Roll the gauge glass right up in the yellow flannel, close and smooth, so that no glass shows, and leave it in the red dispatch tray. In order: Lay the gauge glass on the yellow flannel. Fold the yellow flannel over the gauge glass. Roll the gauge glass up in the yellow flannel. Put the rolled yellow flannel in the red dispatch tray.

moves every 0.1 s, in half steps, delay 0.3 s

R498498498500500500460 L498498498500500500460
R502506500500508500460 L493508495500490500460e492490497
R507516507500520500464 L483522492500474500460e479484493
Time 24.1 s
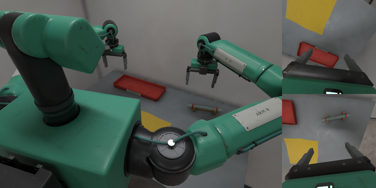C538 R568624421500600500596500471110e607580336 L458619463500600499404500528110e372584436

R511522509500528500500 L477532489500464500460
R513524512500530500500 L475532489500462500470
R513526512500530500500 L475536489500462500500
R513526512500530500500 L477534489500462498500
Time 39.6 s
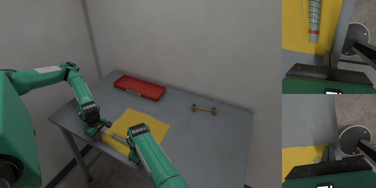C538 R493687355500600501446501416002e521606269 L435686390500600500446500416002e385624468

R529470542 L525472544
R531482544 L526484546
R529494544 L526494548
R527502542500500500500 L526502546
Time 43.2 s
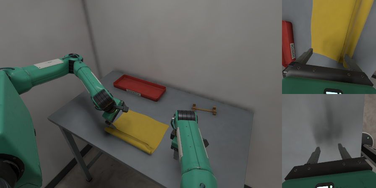C538 R542673356500600500446500416062e521598266 L466669412525589538452545425110e399611466

L515484476529500482500e570460461
L510488473529500482500e571464453
L508490469529500482500e571466447
L508490469529500482500e573468437
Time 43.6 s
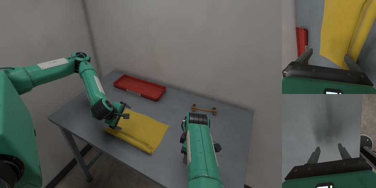C538 R546672353500600500446500416062e521598264 L472665407536575556460567437110e413605458

R498498500 L506490469529500482500e569474432
L506490469529498482500e571468422
L506490467529498482500e579440401
L505490464529500482500e583416376
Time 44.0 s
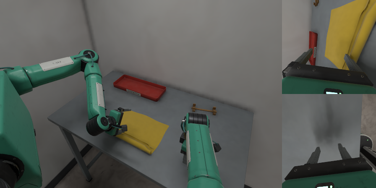C538 R546672353500600500446500416062e521598264 L474663401545555570470584454110e429598445

L504490466529500482500e575414354
L503490476522500487500e549440383
L499494490511500493500e519478446
Le504496488
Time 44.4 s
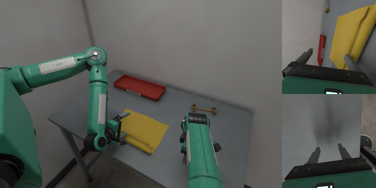C538 R546672353500600500446500416062e521598264 L476661393552531580484595474110e446583419

L496500503
hold
hold
hold
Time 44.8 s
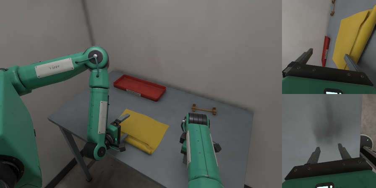C538 R546672353500600500446500416062e521598264 L476661392552525581486597479110e448580411

hold
L498500500
hold
hold
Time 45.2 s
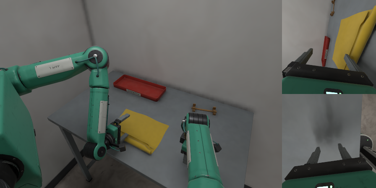C538 R546672353500600500446500416062e521598264 L476661392552526581486597479110e448579411

R496498499
L496500501
L494510503500498500500
L493518505
L494518503
L499510504
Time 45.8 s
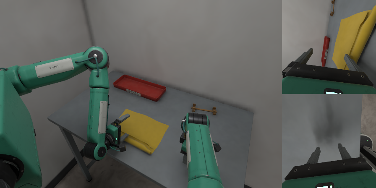C538 R546672353500600500446500416062e521598264 L476661392552526581486597478110e448581411

L510506519
L519506537
L526504546
L528502548
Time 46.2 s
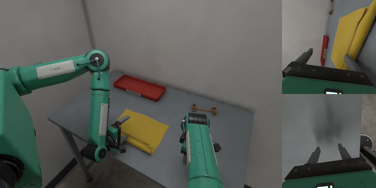C538 R546672353500600500446500416062e521598264 L476665393552526582486597478109e448582412

L526504548
L526506548
L526508546
L526508546
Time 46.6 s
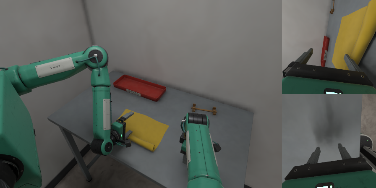C538 R546672353500600500446500416062e521598264 L482665402552526582486597478109e446579417

L526508546
L526508546
L524508545
L523504543
